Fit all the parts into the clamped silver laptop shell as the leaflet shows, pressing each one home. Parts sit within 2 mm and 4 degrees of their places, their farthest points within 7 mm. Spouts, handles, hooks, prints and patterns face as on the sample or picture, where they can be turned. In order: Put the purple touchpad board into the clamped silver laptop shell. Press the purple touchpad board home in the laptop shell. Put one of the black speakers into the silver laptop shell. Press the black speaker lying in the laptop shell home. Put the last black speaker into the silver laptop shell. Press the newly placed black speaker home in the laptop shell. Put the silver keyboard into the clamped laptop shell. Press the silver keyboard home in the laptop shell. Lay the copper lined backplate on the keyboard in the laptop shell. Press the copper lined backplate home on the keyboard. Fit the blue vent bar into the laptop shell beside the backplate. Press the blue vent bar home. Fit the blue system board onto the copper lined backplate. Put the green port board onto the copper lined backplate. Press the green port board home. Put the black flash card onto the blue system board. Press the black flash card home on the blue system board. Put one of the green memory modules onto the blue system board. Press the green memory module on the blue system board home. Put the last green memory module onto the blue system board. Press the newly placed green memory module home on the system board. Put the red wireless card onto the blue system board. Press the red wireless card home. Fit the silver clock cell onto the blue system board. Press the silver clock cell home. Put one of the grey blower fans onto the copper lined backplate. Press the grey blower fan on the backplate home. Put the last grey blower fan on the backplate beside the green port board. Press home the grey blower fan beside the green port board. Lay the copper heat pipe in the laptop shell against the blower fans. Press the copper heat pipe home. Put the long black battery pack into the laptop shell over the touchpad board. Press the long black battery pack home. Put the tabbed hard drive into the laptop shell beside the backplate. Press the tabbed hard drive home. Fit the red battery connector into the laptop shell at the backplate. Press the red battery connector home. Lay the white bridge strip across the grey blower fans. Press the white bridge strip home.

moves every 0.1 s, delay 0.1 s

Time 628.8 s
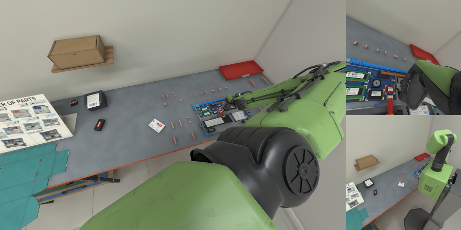C559 R587666367501600503521497598000t517539606i519552608m507545563r490542556e602556308

Rt504510494r500501500
R500499502500497500500
R501499506500494501500
R501499509501491501500
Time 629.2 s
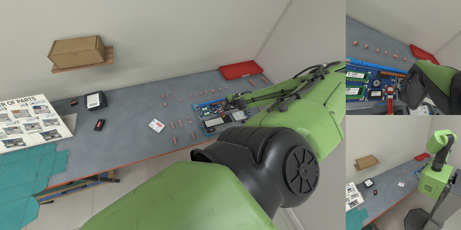C559 R587666368500600503519497598000t517539606i519551608m507545563r490543556e602557307

R502499510502489502500
R501499510502488502500
R500499510503487502500
R499499510504487502500
